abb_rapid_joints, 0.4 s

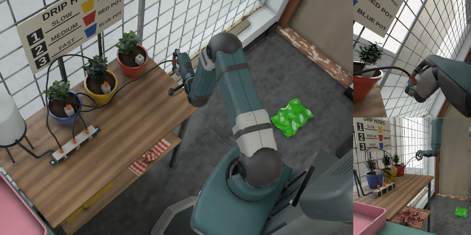R joints 41 73 106 -78 16, 533 -381 162, 62 -32 -72, 41 -65 64, 0, tips 17 35 105, 19 57 108, 6 41 64. Torso joints 840. Camera 143 500 1487, 16 -45 -88, -84 -54 12
MoveAbsJ [41.1,72.9,105.5,-77.8,16.0], vmax, fine, tool0;
g_MoveTo 0.0;
Set_thumb [17.4,35.5,105.1];
Set_index [18.5,57.2,107.7];
Set_middle [5.5,40.6,64.2];
Set_torso [840.3];

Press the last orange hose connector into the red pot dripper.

MoveAbsJ [39.4,70.0,105.7,-75.3,32.8], vmax, fine, tool0;
Set_thumb [20.7,57.6,91.6];
Set_index [23.6,35.4,91.6];
Set_middle [5.5,40.5,64.2];
